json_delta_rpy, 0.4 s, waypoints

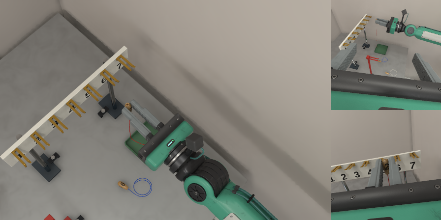R 741 -192 328, 99 9 8, 9 -100 -1, 12. L 561 169 505, 31 -87 -38, -95 -29 -11, 110. Camera 466 -7 1181, 25 -26 -93, -66 -75 3

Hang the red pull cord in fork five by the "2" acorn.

{"right": {"position": {"x": 26.8, "y": 26.1, "z": 16.2}, "rotation": {"roll": 0.2, "pitch": -9.7, "yaw": 0.5}, "grip": 0.00}, "left": {"position": {"x": 0.2, "y": -0.3, "z": -0.1}, "rotation": {"roll": 0.0, "pitch": -0.1, "yaw": 0.0}}}
